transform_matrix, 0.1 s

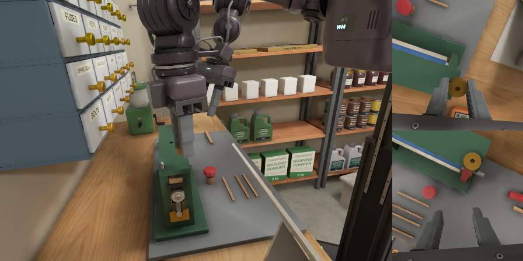R 492 -71 197, 32 12 -94, 50 -87 6, 39. L 575 160 208, -1 0 -100, -25 97 0, 23. Base. Camera 596 495 371, -12 -92 -38, -99 16 -7
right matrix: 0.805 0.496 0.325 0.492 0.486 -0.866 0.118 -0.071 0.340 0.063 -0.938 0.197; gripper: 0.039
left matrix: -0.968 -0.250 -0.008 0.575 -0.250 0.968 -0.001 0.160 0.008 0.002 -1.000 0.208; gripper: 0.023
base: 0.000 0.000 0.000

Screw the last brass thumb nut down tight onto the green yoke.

right matrix: 0.805 0.497 0.324 0.493 0.486 -0.866 0.118 -0.071 0.339 0.062 -0.939 0.196
left matrix: -0.938 -0.345 -0.001 0.610 -0.345 0.938 0.007 0.151 -0.001 0.007 -1.000 0.204; gripper: 0.000
